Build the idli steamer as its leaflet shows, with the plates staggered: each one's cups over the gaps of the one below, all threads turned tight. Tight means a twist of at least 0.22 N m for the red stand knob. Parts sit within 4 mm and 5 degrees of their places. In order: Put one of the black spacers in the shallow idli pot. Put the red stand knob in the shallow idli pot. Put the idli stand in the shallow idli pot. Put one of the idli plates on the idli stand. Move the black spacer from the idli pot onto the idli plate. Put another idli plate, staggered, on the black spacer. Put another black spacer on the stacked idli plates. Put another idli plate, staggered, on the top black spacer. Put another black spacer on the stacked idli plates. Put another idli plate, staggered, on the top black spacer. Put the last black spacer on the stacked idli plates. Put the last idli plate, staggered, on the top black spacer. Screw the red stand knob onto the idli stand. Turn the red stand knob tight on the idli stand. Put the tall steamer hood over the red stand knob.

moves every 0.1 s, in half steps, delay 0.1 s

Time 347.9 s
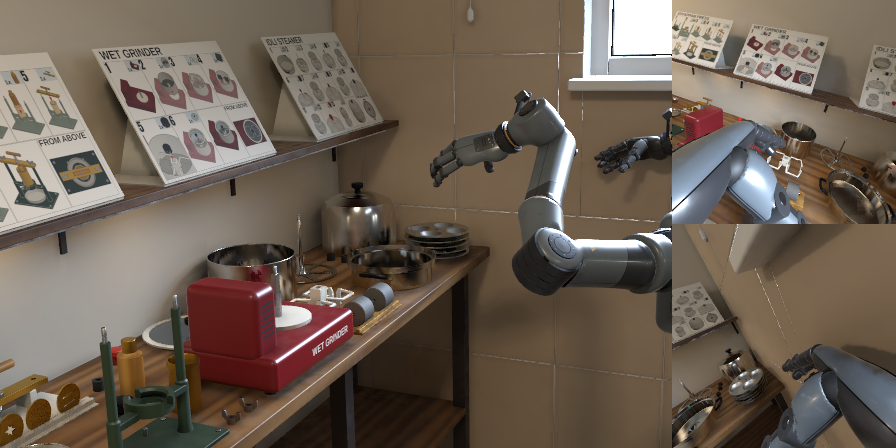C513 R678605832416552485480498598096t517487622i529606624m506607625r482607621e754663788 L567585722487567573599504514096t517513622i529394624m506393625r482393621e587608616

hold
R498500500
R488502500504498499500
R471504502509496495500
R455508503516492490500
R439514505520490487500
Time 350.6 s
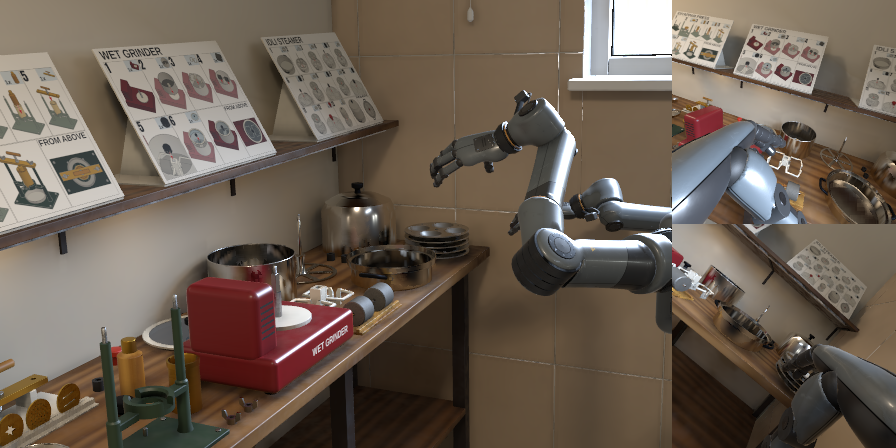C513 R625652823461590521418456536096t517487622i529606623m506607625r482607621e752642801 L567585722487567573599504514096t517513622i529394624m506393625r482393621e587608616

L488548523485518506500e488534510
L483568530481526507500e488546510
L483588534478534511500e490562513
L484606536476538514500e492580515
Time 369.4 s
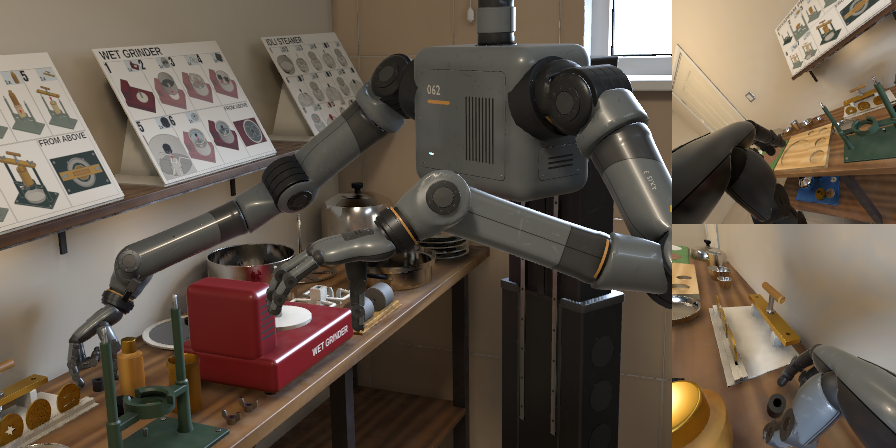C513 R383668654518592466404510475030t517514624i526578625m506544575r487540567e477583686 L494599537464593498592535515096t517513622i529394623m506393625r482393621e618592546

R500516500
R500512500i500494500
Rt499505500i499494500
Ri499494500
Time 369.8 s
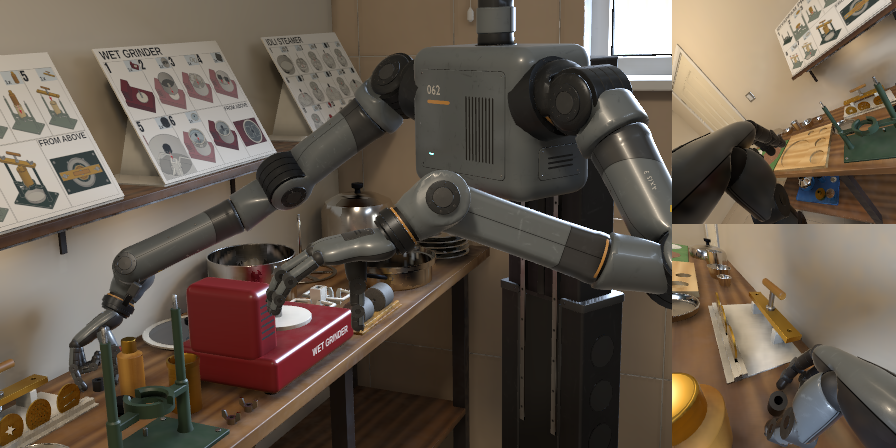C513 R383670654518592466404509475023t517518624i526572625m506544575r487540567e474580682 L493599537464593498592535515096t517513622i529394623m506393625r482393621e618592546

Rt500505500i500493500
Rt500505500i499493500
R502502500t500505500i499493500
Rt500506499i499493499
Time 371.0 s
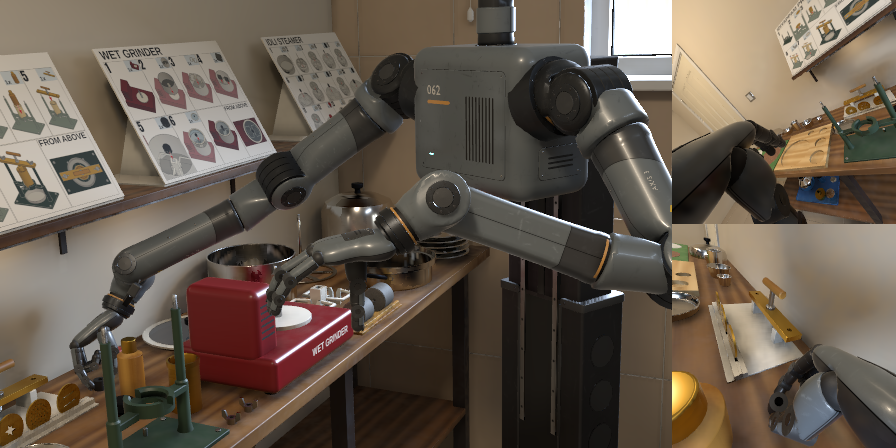C513 R383670654518592466404510475009t516526623i525560625m506544572r487540564e475581682 L494599537464593498592535515096t517513622i529394623m506393625r482393621e618592546

R500488500i500496499m500500497
R498474500t501505499r500501498
R493452493495504505500r500501499
R489434482492510511500
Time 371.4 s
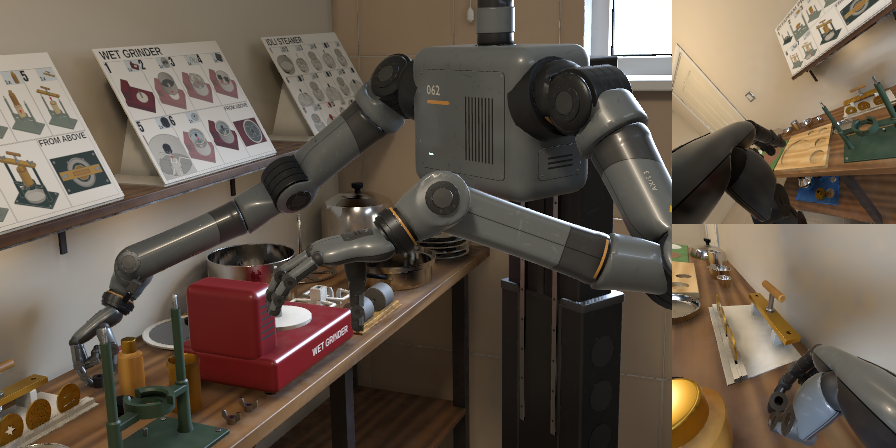C513 R383668654518593467404510475009t517527623i525561625m506544568r487541561e477584687 L493599537465593498592535515096t517513622i529394623m506393625r482393621e618592546

R487430466488514514500
R488432450481516517500t501506499i499494498
R500438435477516517500i499493498m500500499r500500499
R517446430478512513500t501508499i499492498m500500498r500501498
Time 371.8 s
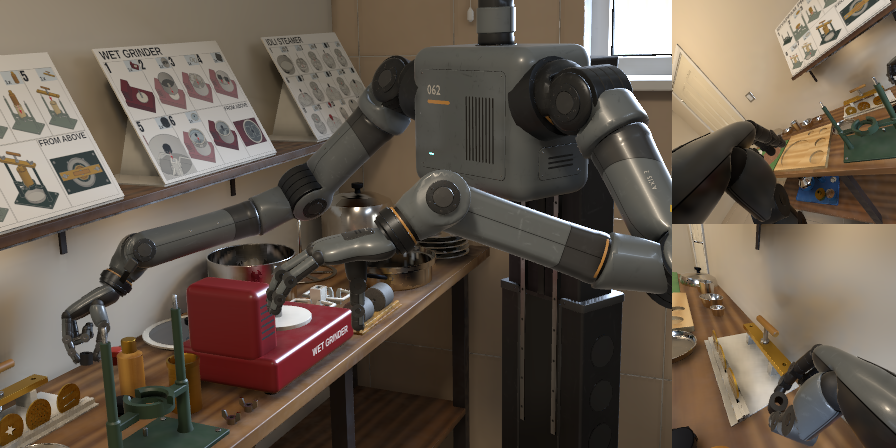C513 R379653647505590457401498484009t516527623i525561625m506544568r487541560e485590695 L494598537464593498592535515096t517513622i529394623m506393625r482393621e618592546

R537460429481504505500i499491497m500500497
R551470429486498500500t501510498r500501498
R564478437492496497500t502509498i499491497m500501498r500501498
R575484447498492498500t502510498m500501498
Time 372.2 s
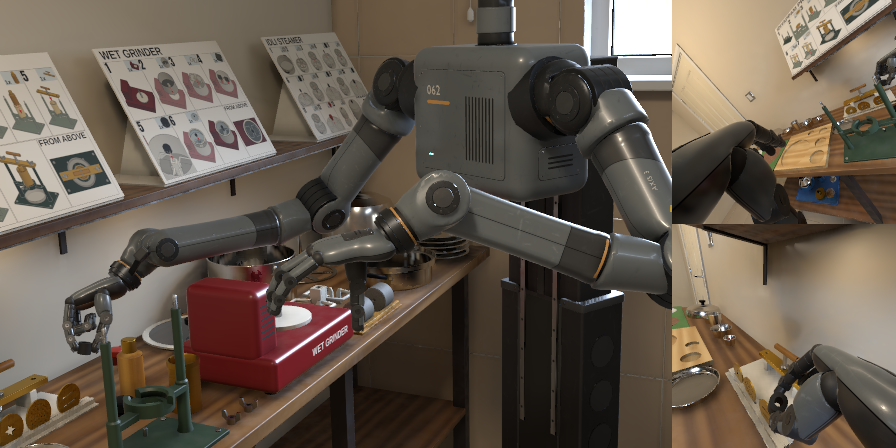C513 R386644631498584446401491490009t516527624i525560625m506544565r487542558e493597694 L494599537464593498592535515096t517513622i529394623m506393625r482393621e618592546

R582484464508486501500
R588480481518484503500
R592474492520480503500
R591470498519478505500
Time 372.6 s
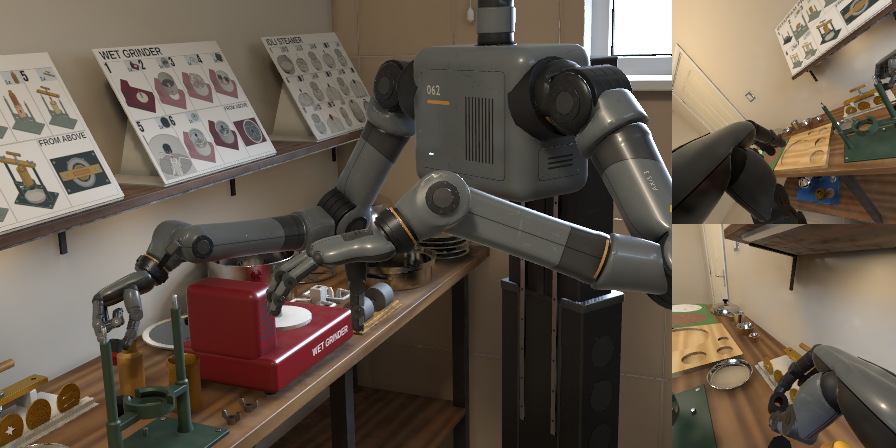C513 R404640623502587451402492481009t516527624i525560625m506545564r486543557e504602698 L493599537465593498592535515096t517513622i529394623m506393625r482393621e618592546

R587464497519478505500
R582456494517476507500
R578450490513476506500 L503502507504496499500
R577446488509476505500 L508502513509494495500
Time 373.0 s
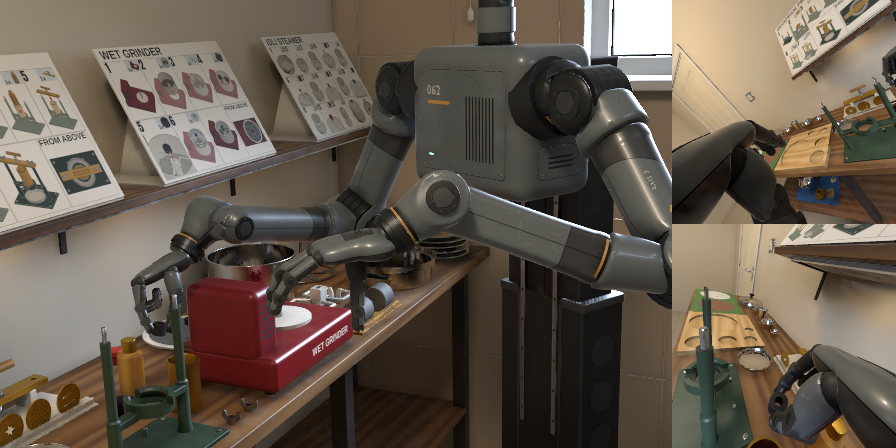C513 R423631622504593463407490465009t516527624i525560625m506545563r486543557e512602706 L494599537464593498592535515096t517513622i529394623m506393625r482393621e618592546

R573442485507478507500 L511502518511492496500
R569438482507478507500 L513502520511492494500
R568436478503478507500 L513504520513490494500
R566438478501478508500 L513502520513490494500
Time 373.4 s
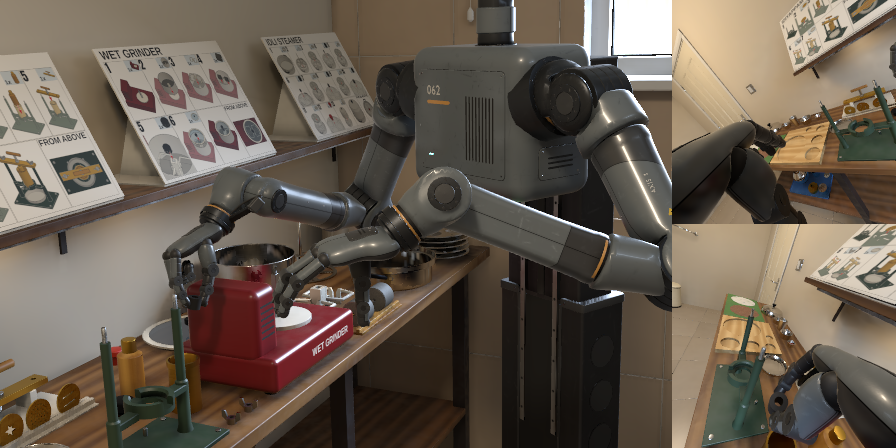C513 R439618620504595470414487450009t516527624i525560625m506545563r486543557e514601712 L496599540468595503593530522096t517513622i529394623m506393625r482393621e618594548

R564442481501478508500 L513504520511492494500
R557446485501480508500e497496506 L511504520511492494500
R542458488501486506500 L509502518511492494500
R526474492500492502500t503508498i499492497 L510502516511492496500
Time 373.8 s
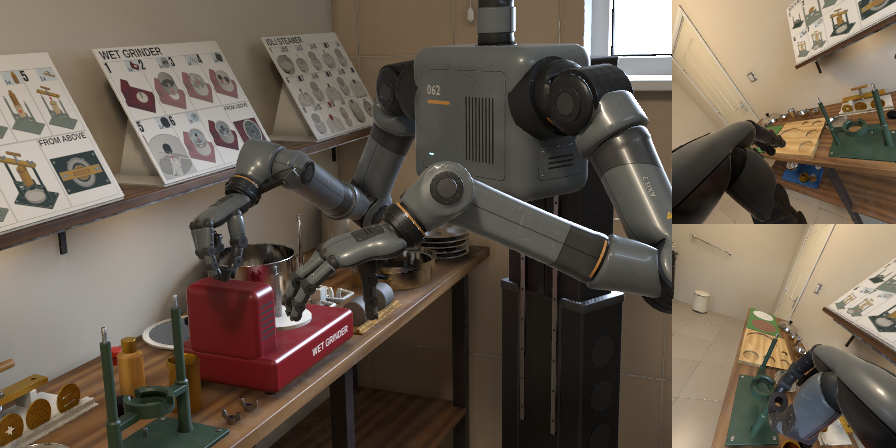C513 R452605615502596470424482437009t516527624i525560625m506545563r486543557e514599715 L499600545472595510592524531096t517513622i529394623m506393625r482393621e618596550

R511488496500496500500t503507499i499493498 L505502509
Rt503504499i500496499m500500501r500499501
Rt502504499m500499503r500499502
Rm500499504r500499503
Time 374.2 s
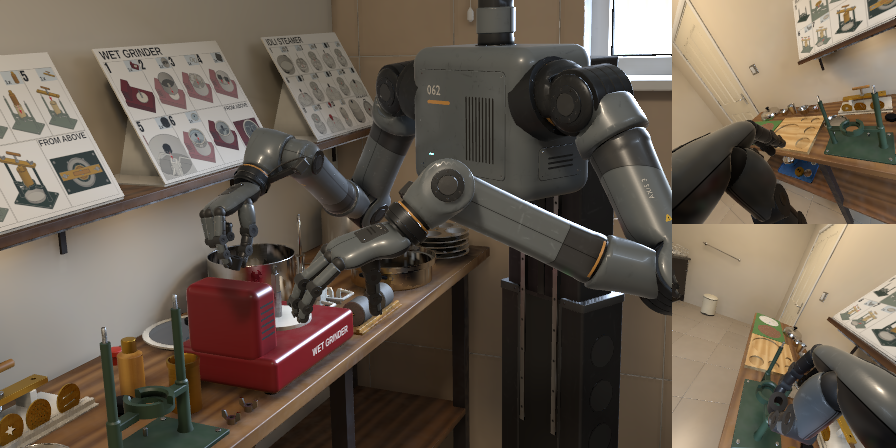C513 R456602614502596471427481435010t517527624i525560625m506545564r486543557e513599715 L500600547473595513591520536096t517513622i529394623m506393625r482393621e618596552

Rt500505499
B500500497
B500500493
B500500487
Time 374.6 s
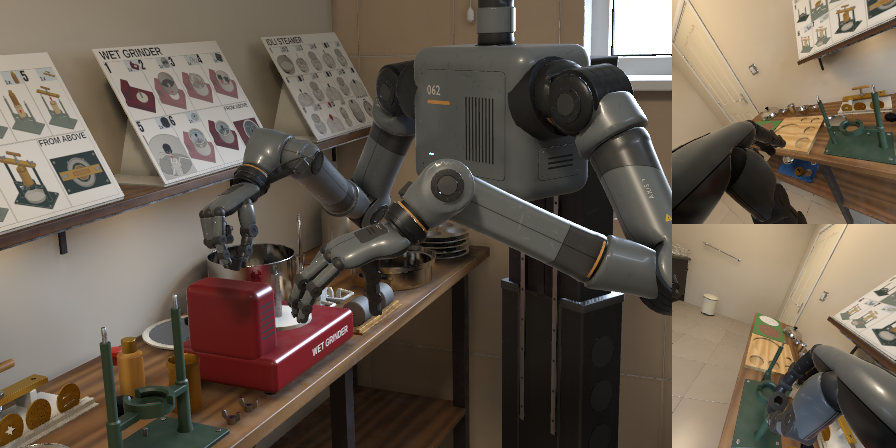C513 R456602614502596471427481435009t517526624i525561625m506544567r487542560e513599715 L500600547473595513591520535096t517513622i529394623m506393625r482393621e618596551

B499500481
B499500476
R501500504 B499500471
L500500502 B499500467
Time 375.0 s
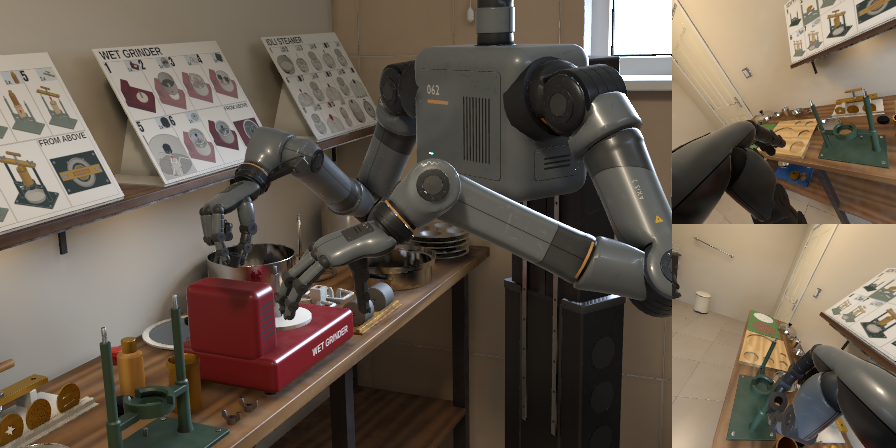C513 R454602621500596471423481439009t517526624i525561625m506544567r487542560e517599719 L495600552474595515593520531096t517513622i529394623m506393625r482393621e613596550

B499500462
B498500458
B498500454
B498500450
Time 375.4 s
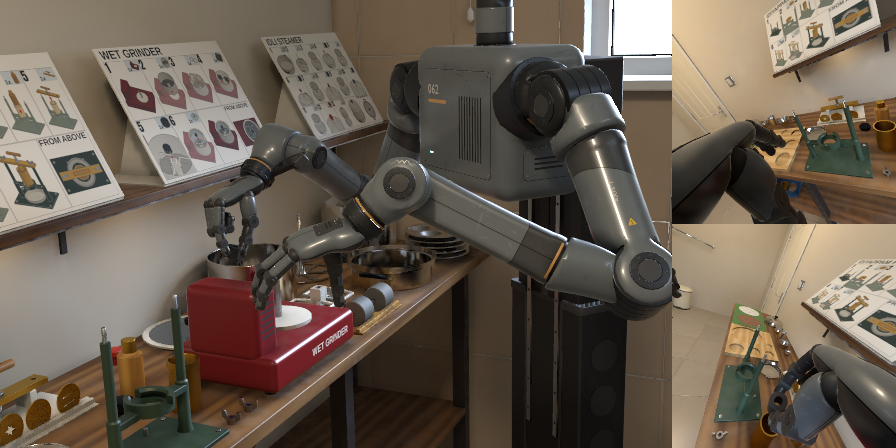C513 R453602636497596471417481448009t517526624i525561625m506544567r487542560e527599726 L486601562476595518596520520096t517513622i529394623m506393625r482393621e602596547

L500498502 B498500445
B498500441
R500500502 B498500437
B498500434
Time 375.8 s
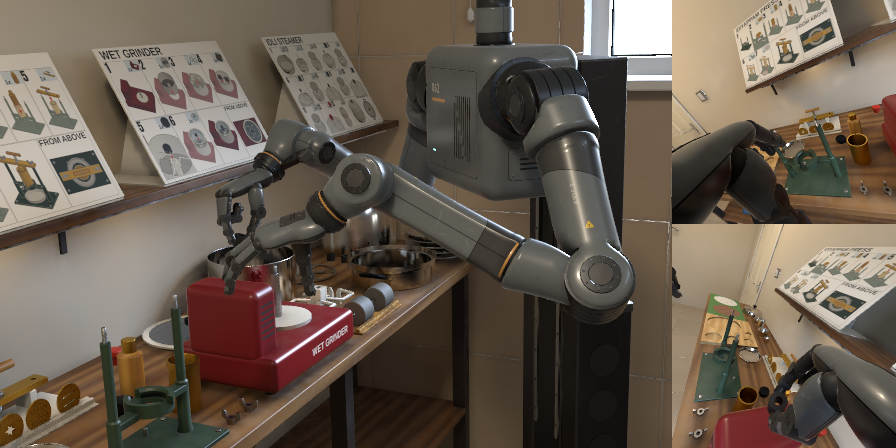C513 R454602658492596472409481462009t517526624i525561625m506544567r487542560e542599734 L474600580479595521598520504096t517513622i529394623m506393625r482393621e586596545

B498500431
B498500428
B497500425
B497500422
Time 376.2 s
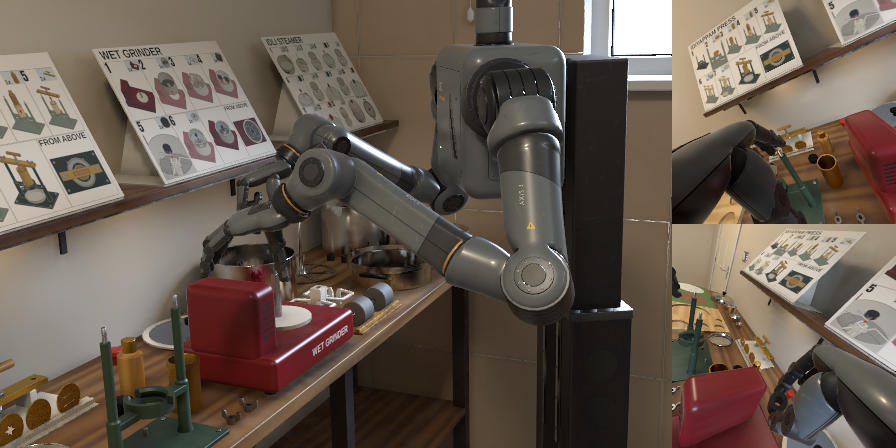C513 R460602684486596474403481482009t517526624i525561625m506544567r487542560e562599741 L463600604484595525597520484096t517513622i529394623m506393625r482393621e566597547

L502500502 B497500420
B497500418
B497500416
B497500415
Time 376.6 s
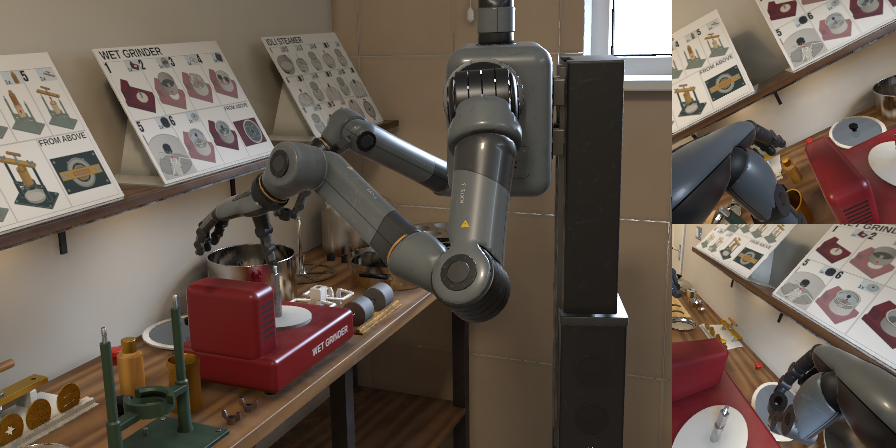C513 R474602712481596478402481505009t517526624i525561625m506544567r487542560e586599743 L458600634491596528590520461096t517513622i529394623m506393625r482393621e544597554

B497500414
B497500413
B497500413
B497500413
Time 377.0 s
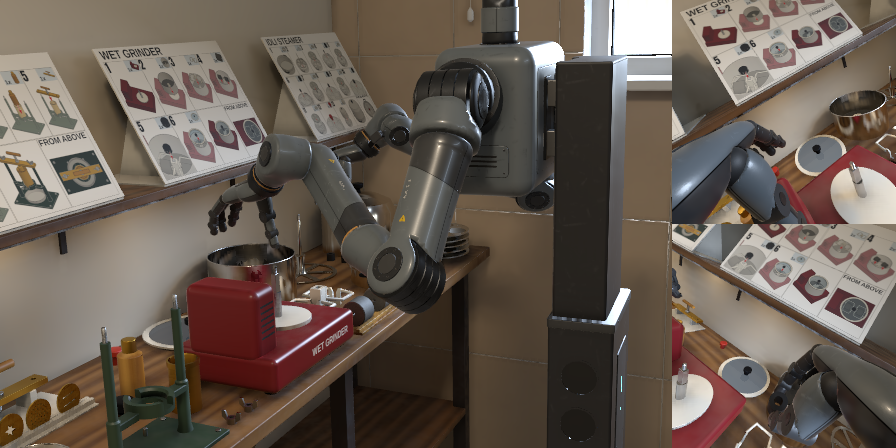C513 R496602738476596484407481530009t517526624i525561625m506544567r487542560e612599739 L460600666498596530577520439096t517513622i529394623m506393625r482393621e523597567

B497500414
B497500414
B497500415
B497500416
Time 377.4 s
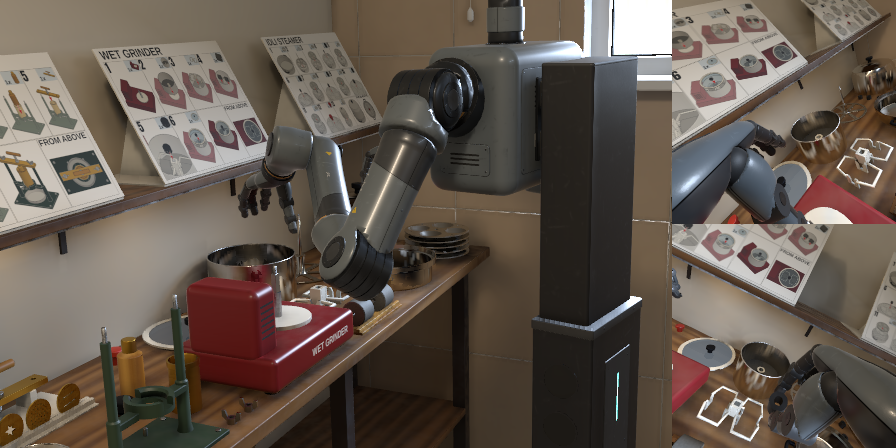C513 R524602758472596490418481553009t517526624i525561625m506544567r487542560e636599728 L471600697506596529558520421096t517513622i529394623m506393625r482393621e506597585

B497500418
B497500420
B497500422
B497500425
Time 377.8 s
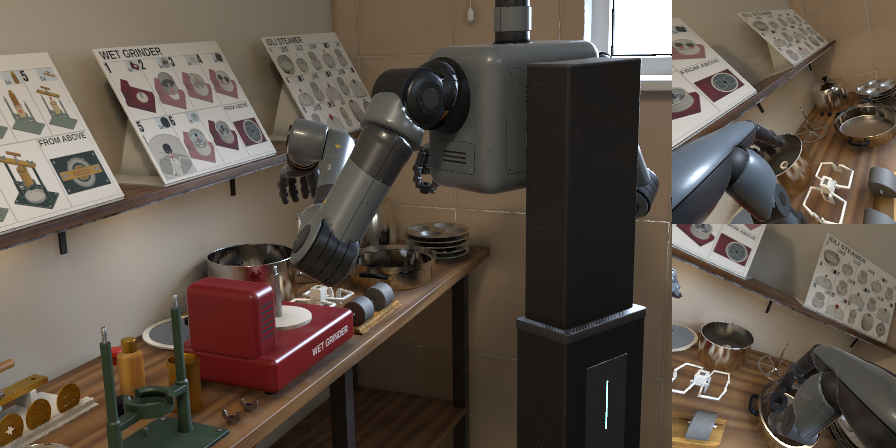C513 R555602769471596498433481572009t517526624i525561625m506544567r487542560e656599712 L488600723513596527537520409096t517513622i529394623m506393625r482393621e494597606

B497500428
B498500431
B498500434
L498500500 B498500437
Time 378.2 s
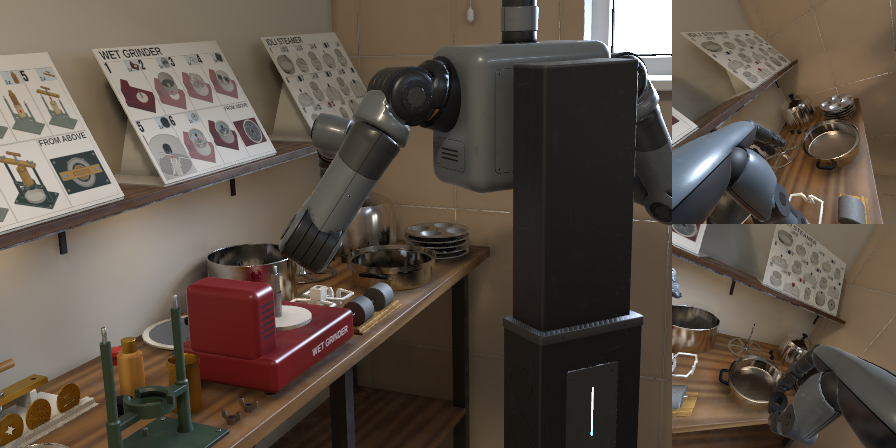C513 R583602772471596504451481585009t517526624i525561625m506544567r487542560e670599695 L509600742518596523516520403096t517513622i529394623m506393625r482393621e488597626

B498500441
B498500446
B498500450
Rt500504499m500500501r500499501 B498500454
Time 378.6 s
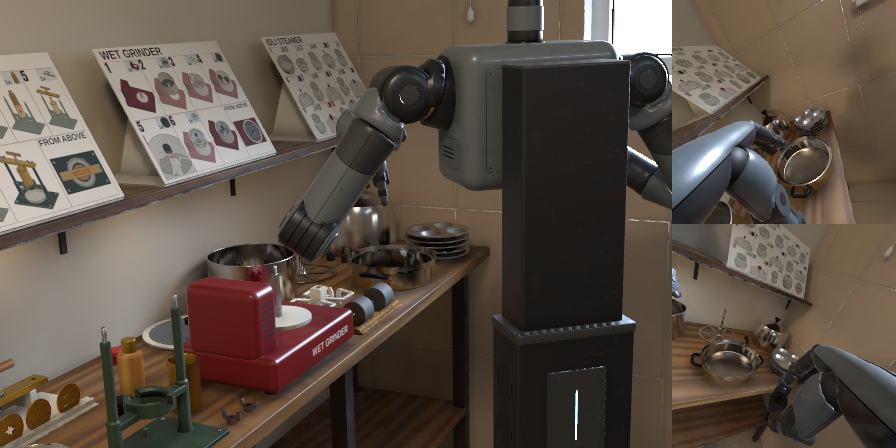C513 R607602770472596509467481593009t517526624i525561625m506544567r487542560e678599678 L528600754522596519499520402096t517513622i529394623m506393625r482393621e487597644

B498500459
R498500500 B498500464
B499500468
L498500498 B499500473
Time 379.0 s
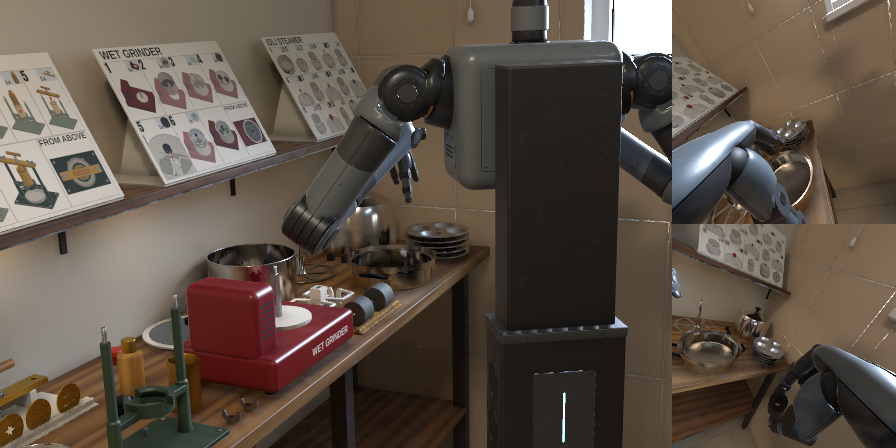C513 R623602765474596513479481596009t516526623i525561625m506544568r487541561e682599665 L543600760525596516486520403096t517513622i529394623m506393625r482393621e488597656

L498500500 B499500478
B499500483
R498498502 L498500500 B500500488
B500500494
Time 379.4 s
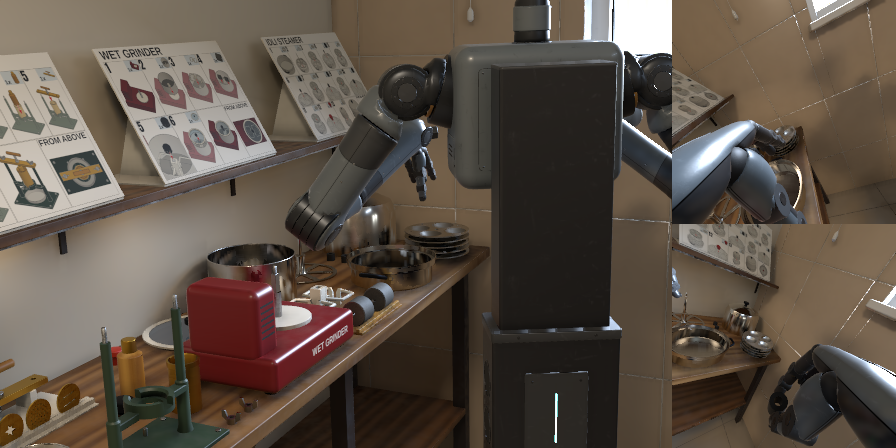C513 R632602762475596515486481597009t516526623i525561625m506544568r487541561e683599658 L551600763526595515479520404096t517513622i529394623m506393625r482393621e489596663

L498500500
hold
hold
R500500498
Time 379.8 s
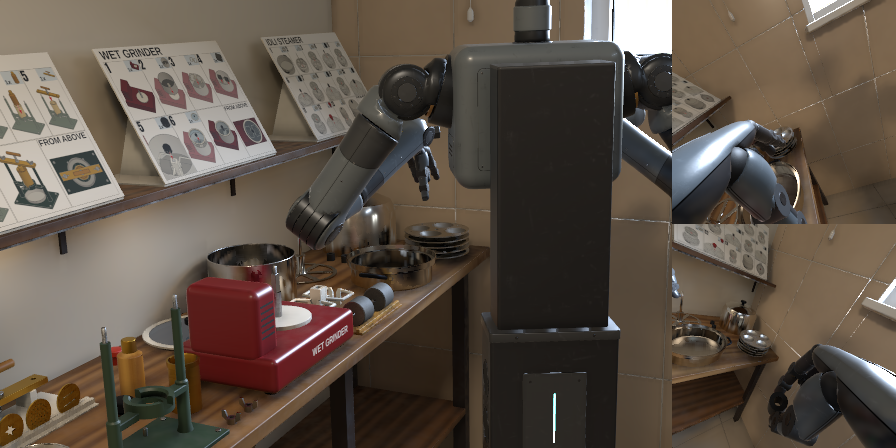C513 R633602762475596515487481597009t516526623i525561625m506544568r487541561e684599658 L552600763526595514478520405096t517513622i529394623m506393625r482393621e490596664

hold
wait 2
Lm500504500
Lm500524498r501516502
Lm500551481r504543493
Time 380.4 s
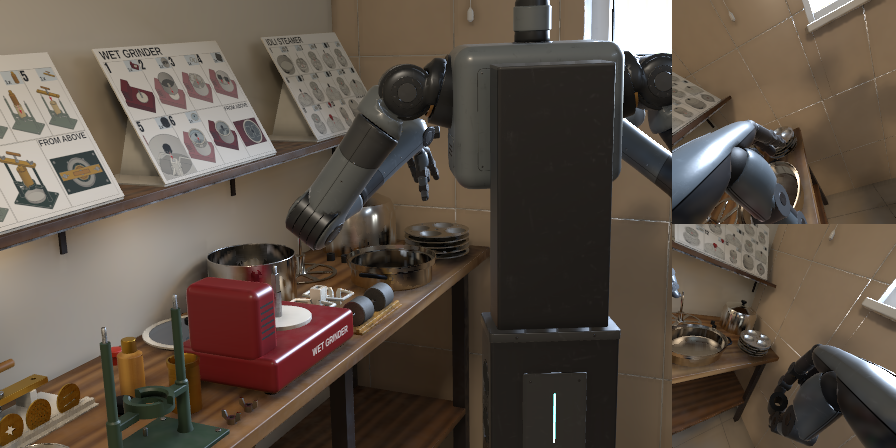C513 R633602762475596515487481597009t516526623i525561625m506544568r487541561e684599658 L552600763526595514478520405096t517513622i529394623m506395625r482393621e490596663

Li500501500m500556457r505563466
Lm500537456r503550448
Lm500515472
Lm500503491
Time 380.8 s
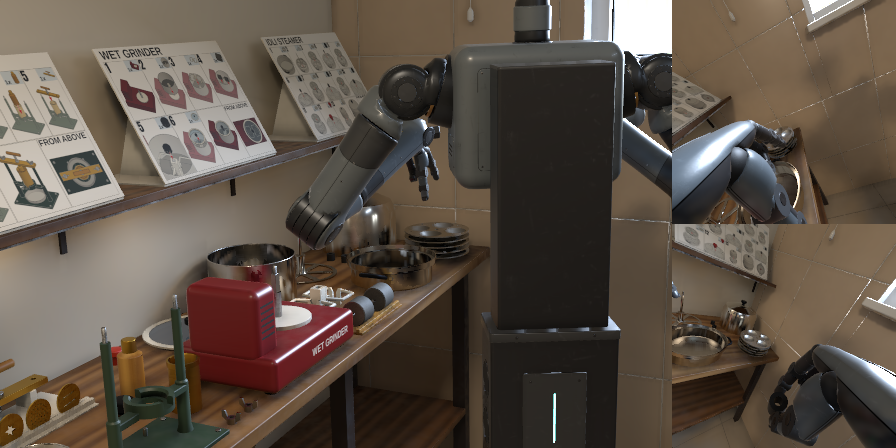C513 R633602762475596515487481597009t516526623i525561625m506544568r487541561e684599658 L552600763526595514478520405071t517513622i529395624m506454583r487459582e490596663

Lm500501495r500501493
Lt500499500i500504501r500500495
L491504505501498496500t500493502i499512502
L480510513500494490500t500488502i498516501
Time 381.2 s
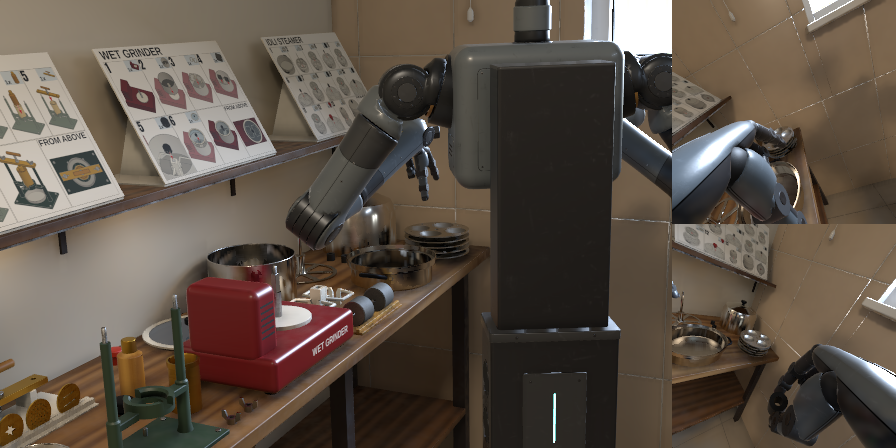C513 R633602762475596515487481597009t516526623i525561625m506544568r487541561e684599658 L552600763526595515478521405070t517513622i529397624m506456576r487460568e490596663

L458520526501486480500t500486501i499514500
L436528537503478470500i499511500
L413532537505472464500t500494500i500505500
L398532533508468463500i500504500
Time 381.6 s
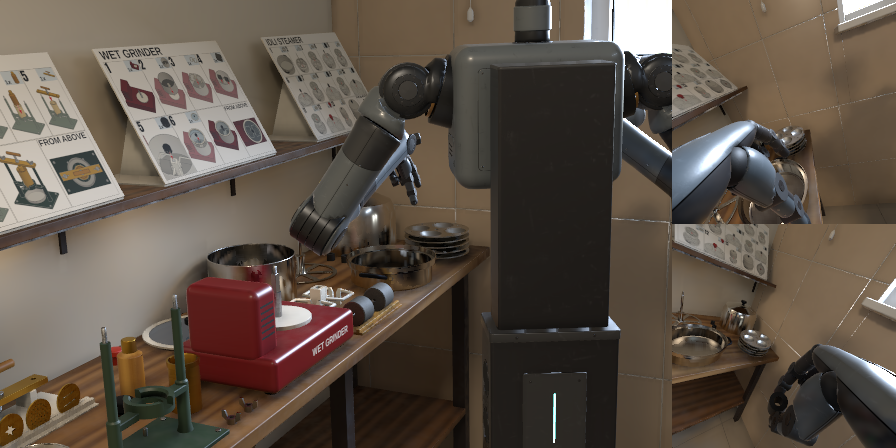C513 R633602762475596515487481597009t516526623i525561625m506544568r487541561e684599658 L542605770541589519494524403046t517498626i527414625m506456575r487460567e491598658

L387530523509466467500t500498498
L385526513510466471500t500499500
L386524503510468473500t500497500i500505500m500500499r500500499
L386522495510470477500i500500501r500499500
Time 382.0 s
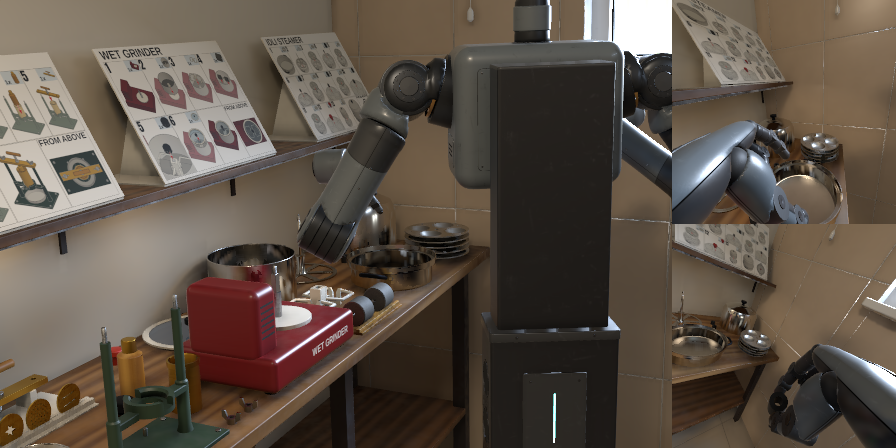C513 R633602762475596515487481597009t516526623i525561625m506544568r487541561e684599658 L518610775555575537525528407043t517496624i527417625m506456575r487460567e495599648

L386522489509470483500t500497499i500499500
L387522483506470485500r500500501
L391522475506472487500t500497500
L393524469503474490500i500504500r500501500
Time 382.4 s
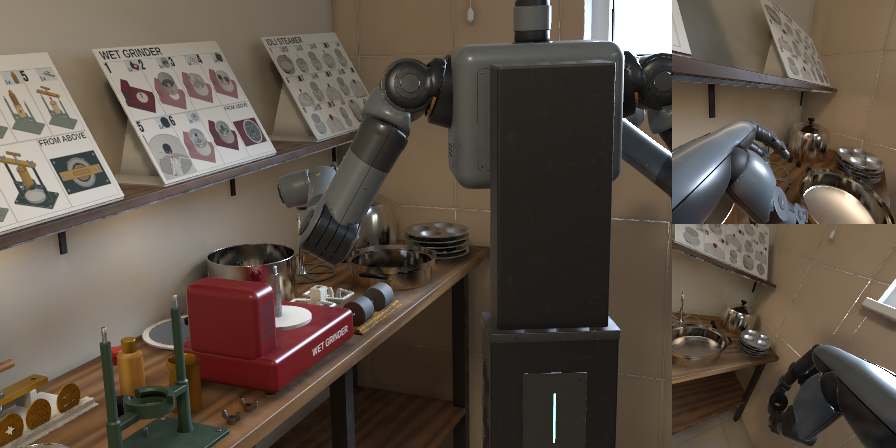C513 R633602762475596515487481597009t516526623i525561625m506544568r487541561e684599658 L493615773555565553548528417039t517493623i527417625m506456574r487460567e496598640

L394526465501474494500i500500501
L395526462501474494500i500499500
L397528458499476496500i500498500
L400530454496478497500
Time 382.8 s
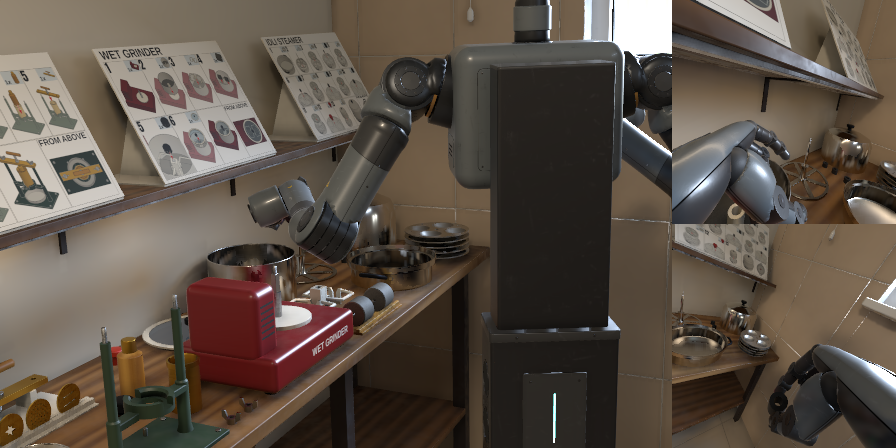C513 R633602762475596515487481597009t516526623i525561625m506544568r487541561e684599658 L469620766547561564565525428038t517491624i527417625m506456574r487460567e495596635

L405530449494478497500
L405534445492478499500e502494486
L410536442492480501500e500494490
L414538438490482500500e494490487
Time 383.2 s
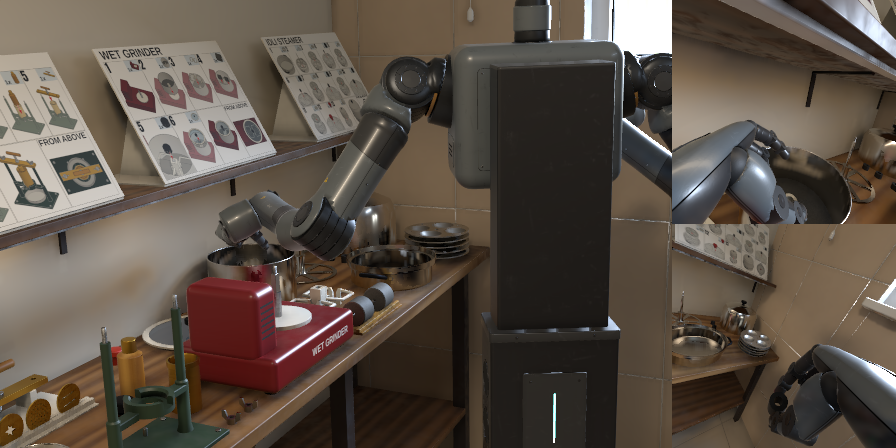C513 R633602762475596515487481597009t516526623i525561625m506544568r487541561e684599658 L447627755537563568576521439038t517491624i527417625m506456574r487460567e494593631

L417540435486482500500e490488488
L419542433484482500500
L424546428482484499500
L429546424482486499500
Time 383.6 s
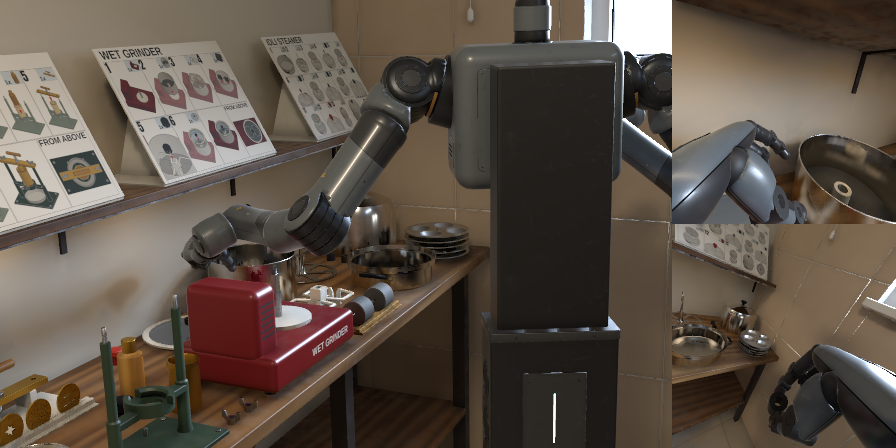C513 R633602762475596515487481597009t516526623i525561625m506544568r487541561e684599658 L429637741529570565584515447038t517491624i527417625m506456574r487460567e492590629

L433544423480486499500
L434542419478486499500
L434538415478486497500
L436538413478486497500
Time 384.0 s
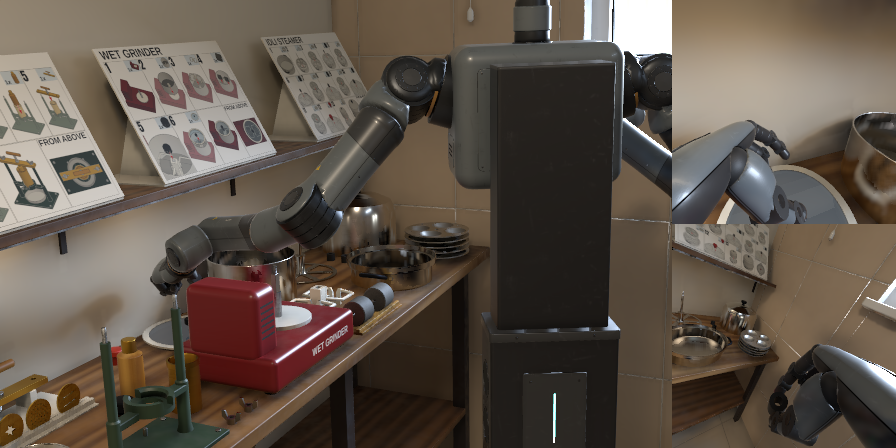C513 R633602762475596515487481597009t516526623i525561625m506544568r487541561e684599658 L413647723523579557589506455038t517491624i527417625m506456574r487460567e488586627

L439534412480486497500
L441530408480484497500
L444526406480484497500
L446522405480486497500
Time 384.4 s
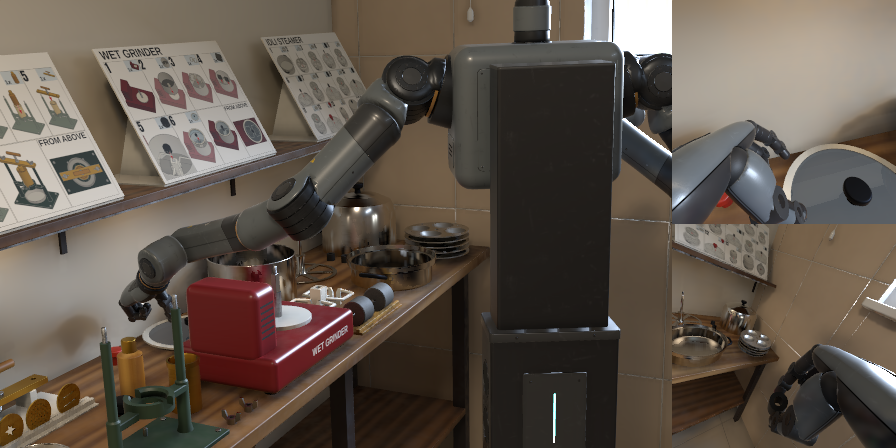C513 R633602762475596515487481597009t516526623i525561625m506544568r487541561e684599658 L400654703520586547593498465038t517491624i527417625m506456574r487460567e485583627

L449516409482486499500
L454510418484486500500
L467506440488490498500
L479504462492494499500
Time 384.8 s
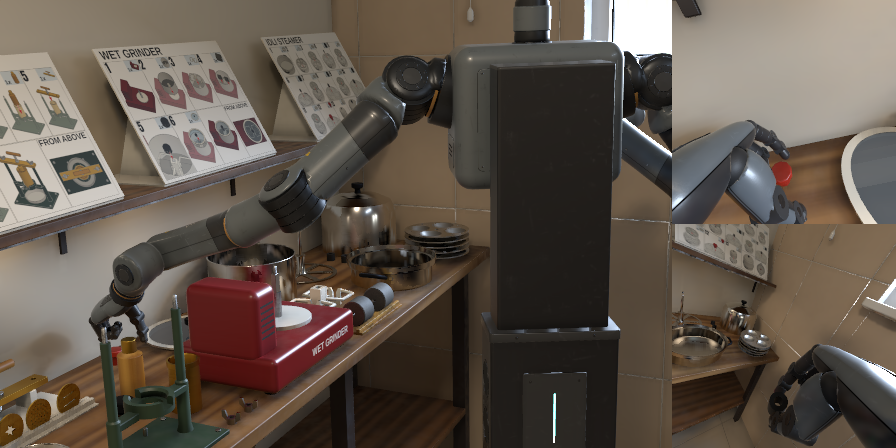C513 R633602762475596515487481597009t516526623i525561625m506544568r487541561e684599658 L389658684517591538596492475038t517491624i527417625m506456574r487460567e481579628

L491502482496496501500
L497502493
hold
Rt502504499
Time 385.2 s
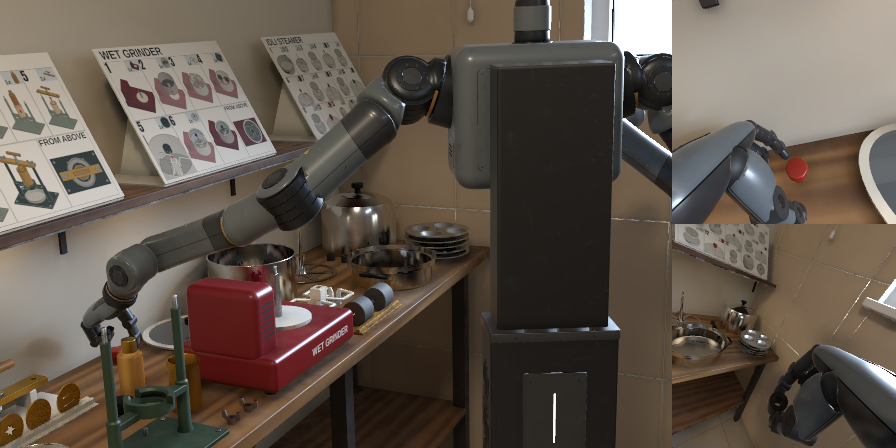C513 R633602762475596515487481597009t516526623i525561625m506544568r487541561e684599658 L387658681516592536597492477038t517491624i527417625m506456574r487460567e480579628

hold
hold
L490508513
L480518523
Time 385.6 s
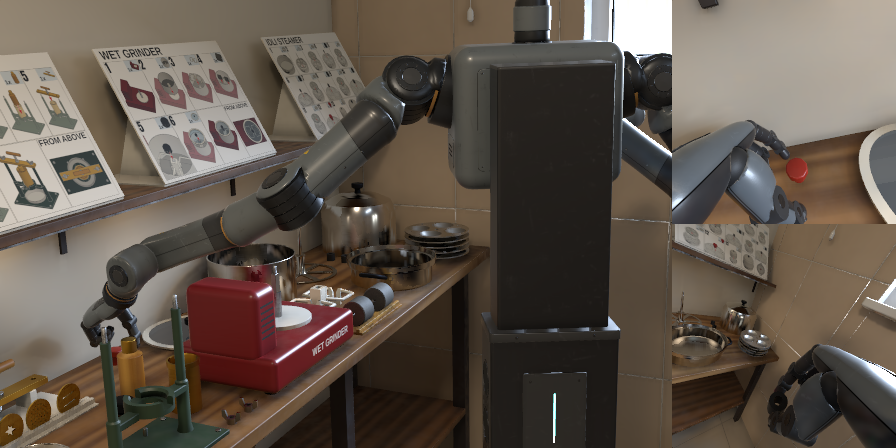C513 R633602762475596515487481597010t517526623i525561625m506544568r487541561e684599658 L386659681516592536597492477038t517491624i527417625m506456574r487460567e480579628

L476526525
L481528519498500500500
L490518511
L498504502
